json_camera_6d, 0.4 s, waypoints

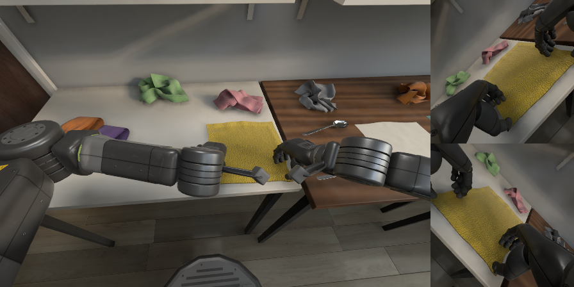R 200 71 510, -2 60 80, -30 -77 57, 38, tips 15 20 124, 21 73 125, 4 73 125, -13 74 121, -27 76 109. L 5 78 498, -1 59 80, -15 79 -59, 38, tips 15 -21 125, 21 -73 125, 4 -74 125, -12 -74 122, -27 -76 109. Base. Head -5 42. Camera 468, 1 -62 -79
{"right": {"position": [0.200, 0.071, 0.510], "rotation": [-0.953, 0.232, -0.196, -0.303, -0.766, 0.567], "gripper": 0.038, "thumb": [0.015, 0.020, 0.124], "index": [0.021, 0.073, 0.125], "middle": [0.004, 0.073, 0.125], "ring": [-0.013, 0.074, 0.121], "little": [-0.027, 0.076, 0.109]}, "left": {"position": [0.005, 0.078, 0.498], "rotation": [0.989, 0.124, -0.082, -0.149, 0.795, -0.589], "gripper": 0.038, "thumb": [0.015, -0.021, 0.125], "index": [0.021, -0.073, 0.125], "middle": [0.004, -0.074, 0.125], "ring": [-0.012, -0.074, 0.122], "little": [-0.027, -0.076, 0.109]}, "base": [0.000, 0.000, 0.000], "head": [-0.087, 0.732]}

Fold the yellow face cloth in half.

{"right": {"position": [0.198, 0.077, 0.523], "rotation": [-0.953, 0.227, -0.203, -0.302, -0.785, 0.540], "gripper": 0.038, "thumb": [0.015, 0.020, 0.125], "index": [0.021, 0.073, 0.125], "middle": [0.004, 0.073, 0.125], "ring": [-0.013, 0.074, 0.121], "little": [-0.028, 0.076, 0.109]}, "left": {"position": [0.007, 0.085, 0.513], "rotation": [0.990, 0.120, -0.074, -0.141, 0.812, -0.566], "gripper": 0.037, "thumb": [0.015, -0.021, 0.125], "index": [0.021, -0.073, 0.125], "middle": [0.004, -0.074, 0.125], "ring": [-0.013, -0.074, 0.121], "little": [-0.027, -0.075, 0.109]}, "base": [0.000, 0.000, 0.000], "head": [-0.087, 0.732]}
